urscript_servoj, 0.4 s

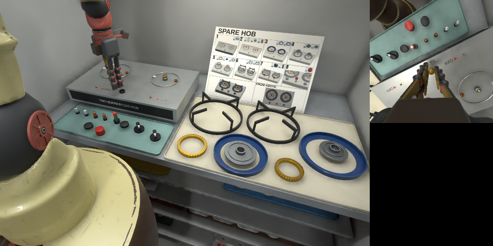R joints -15 15 33 93 1 39 -134, 555 144 939, -2 0 -100, 52 86 -1, 17. Torso joints 250. Base. Camera -120 -295 1381, 73 17 -66, 22 -98 -1
servoj([-0.2638, 0.2660, 0.5770, 1.6230, 0.0089, 0.6869, -2.3436])
rq_move(223)
set_torso([0.250])
set_base([0.000, 0.000, 0.0000])

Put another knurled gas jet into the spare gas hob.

servoj([-0.3114, 0.5072, 0.4611, 1.3223, 0.0086, 0.8540, -2.3040])
rq_move(241)
